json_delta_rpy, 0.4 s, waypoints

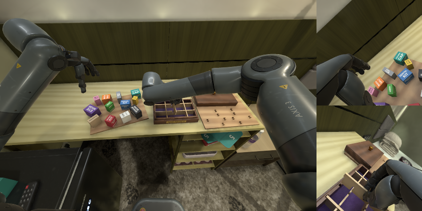R 599 -75 93, 11 -10 -99, 26 -96 12, 0, tips 17 40 122, 24 55 124, 6 53 124, -14 43 56. L 546 305 267, 0 0 -100, -100 0 0, 96, tips 17 13 122, 29 -106 123, 6 -107 125, -18 -107 121. Base. Camera 130 2 559, 69 1 -73, 2 -100 0

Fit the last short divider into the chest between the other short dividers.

{"right": {"position": {"x": -2.4, "y": 1.7, "z": -7.7}, "rotation": {"roll": 0.0, "pitch": -1.8, "yaw": 0.4}, "thumb": {"thumb_x": 4.2, "thumb_y": 29.4, "thumb_z": -15.3}, "index": {"index_x": -1.0, "index_y": -16.8, "index_z": -7.9}, "middle": {"middle_x": 0.0, "middle_y": -14.5, "middle_z": -7.9}, "ring": {"ring_x": 0.1, "ring_y": 0.0, "ring_z": -0.1}}, "left": {"position": {"x": -0.1, "y": -0.6, "z": 0.1}, "rotation": {"roll": 0.0, "pitch": -0.1, "yaw": 0.0}}, "base": {"forward": 0.1, "left": 0.0, "turn_left": 0.0}}
